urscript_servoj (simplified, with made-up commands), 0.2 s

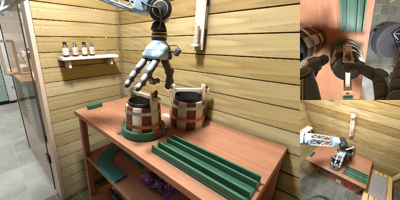R joints 10 57 -68 92 52 73 131, 502 -547 1020, -5 4 -100, -77 63 6, 40, tips 0 -68 174, 30 122 159, 0 -4 146, -30 124 157. Torso joints 526. Camera -203 -622 1191, 94 14 -31, 14 -99 0
servoj([0.1789, 0.9904, -1.1854, 1.5997, 0.9143, 1.2758, 2.2898])
rq_move(187)
set_thumb([0.000, -0.068, 0.174])
set_index([0.030, 0.122, 0.159])
set_middle([0.000, -0.004, 0.146])
set_ring([-0.030, 0.124, 0.157])
set_torso([0.526])

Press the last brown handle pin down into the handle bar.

rq_move(186)
set_thumb([0.000, -0.076, 0.174])
set_index([0.030, 0.126, 0.156])
set_middle([0.000, -0.012, 0.138])
set_ring([-0.030, 0.125, 0.156])
